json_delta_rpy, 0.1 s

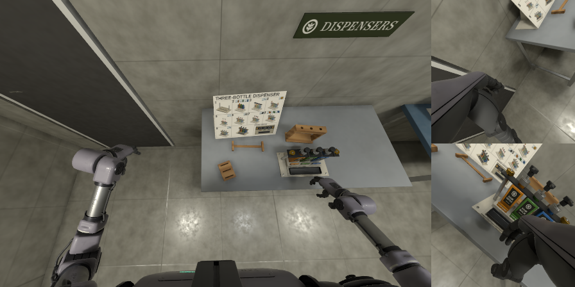R 253 -565 71, -14 0 -99, 98 11 -14, 49, tips 15 15 124, 23 79 125, 5 79 125, -11 40 66, -27 38 59. L 394 404 240, -22 22 -95, -92 26 28, 96, tips 15 12 123, 26 -105 124, 5 -106 125, -16 -106 122, -40 -102 103. Base. Camera 216 -2 916, 36 -1 -93, -3 -100 0

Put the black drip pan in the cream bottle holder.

{"right": {"position": {"x": -12.2, "y": 0.0, "z": 2.6}, "rotation": {"roll": -0.3, "pitch": 1.1, "yaw": 0.0}, "grip": 0.58}}
